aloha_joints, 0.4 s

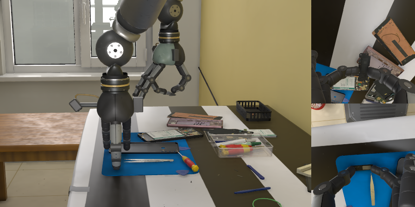R joints 75 26 -123 124 -64 -32 93, 281 -120 720, 0 0 -100, -3 100 0, 30, tips 0 -25 145, 23 88 141, 0 23 146, -23 83 143. L joints 86 46 -114 117 -67 -14 -3, 418 223 788, 1 0 -100, 95 32 1, 13, tips 0 16 128, 23 -91 138, 0 -14 131, -23 -91 138. Torso joints 725. Base. Camera 321 -1054 1051, 4 97 -22, 100 -4 0
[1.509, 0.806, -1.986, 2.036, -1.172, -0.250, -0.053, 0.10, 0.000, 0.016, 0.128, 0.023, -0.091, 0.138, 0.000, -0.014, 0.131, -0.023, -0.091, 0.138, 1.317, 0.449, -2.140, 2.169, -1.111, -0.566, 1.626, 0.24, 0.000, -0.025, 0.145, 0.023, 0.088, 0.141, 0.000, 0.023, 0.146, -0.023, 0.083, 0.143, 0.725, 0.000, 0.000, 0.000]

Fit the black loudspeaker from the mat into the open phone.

[1.509, 0.808, -1.986, 2.036, -1.171, -0.250, -0.054, 0.00, 0.000, 0.015, 0.128, 0.023, -0.092, 0.137, 0.000, -0.012, 0.130, -0.023, -0.091, 0.138, 1.346, 0.417, -2.112, 2.188, -1.156, -0.528, 1.663, 0.12, 0.000, -0.012, 0.141, 0.023, 0.088, 0.141, 0.000, 0.004, 0.139, -0.023, 0.077, 0.145, 0.725, 0.000, 0.000, 0.000]
